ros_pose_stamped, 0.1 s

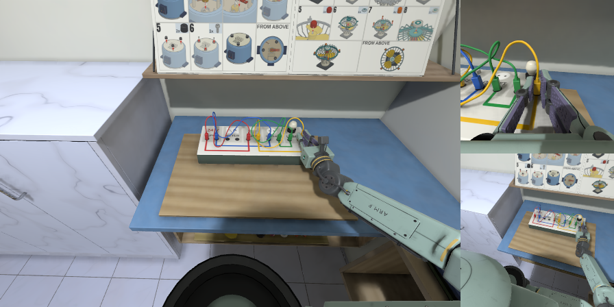R 773 -265 895, 99 10 -12, 10 -99 3, 12. Base. Camera 233 3 1349, 70 1 -72, 2 -100 0
pose: {position: {x: 0.7726, y: -0.2654, z: 0.8954}, orientation: {x: -0.745, y: -0.048, z: -0.664, w: 0.025}}
gripper: {position: 0.0116}
base: {forward: 0.0000, left: 0.0000, turn_left: 0.000}

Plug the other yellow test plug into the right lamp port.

pose: {position: {x: 0.7736, y: -0.2654, z: 0.8734}, orientation: {x: -0.760, y: -0.044, z: -0.648, w: 0.029}}
gripper: {position: 0.0000}
base: {forward: 0.0001, left: 0.0000, turn_left: 0.000}
